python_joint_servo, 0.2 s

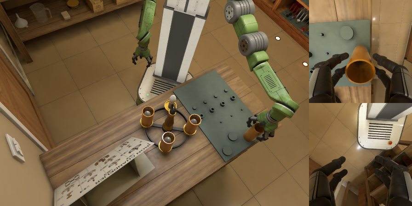R joints -9 -30 -11 105 159 75 73, 172 -184 702, 0 0 -100, -8 100 0, 70, tips 18 -43 147, 18 43 147, -18 43 147, -18 -43 147. L joints 35 40 25 25 144 110 -26, 555 533 964, -1 0 -100, 71 71 -1, 56, tips 19 36 146, 18 -36 146, -18 -36 146, -18 36 146. Torso joints 830. Base. Camera 1162 105 2029, -48 -8 -88, -30 95 8
right.servo_j([-0.150, -0.522, -0.193, 1.829, 2.770, 1.310, 1.274])
right.gripper.move(0.070)
right.move_thumb(0.018, -0.043, 0.147)
right.move_index(0.018, 0.043, 0.147)
right.move_middle(-0.018, 0.043, 0.147)
right.move_ring(-0.018, -0.043, 0.147)
left.servo_j([0.613, 0.704, 0.438, 0.432, 2.515, 1.927, -0.452])
left.gripper.move(0.056)
left.move_thumb(0.019, 0.036, 0.146)
left.move_index(0.018, -0.036, 0.146)
left.move_middle(-0.018, -0.036, 0.146)
left.move_ring(-0.018, 0.036, 0.146)
torso.move(0.830)
base.move(0.000, 0.000, 0.000)

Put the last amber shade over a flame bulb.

right.servo_j([-0.149, -0.522, -0.193, 1.829, 2.771, 1.309, 1.273])
left.servo_j([0.613, 0.704, 0.398, 0.442, 2.544, 1.873, -0.426])
left.gripper.move(0.049)
left.move_thumb(0.019, 0.032, 0.146)
left.move_index(0.018, -0.031, 0.146)
left.move_middle(-0.018, -0.031, 0.146)
left.move_ring(-0.018, 0.031, 0.146)
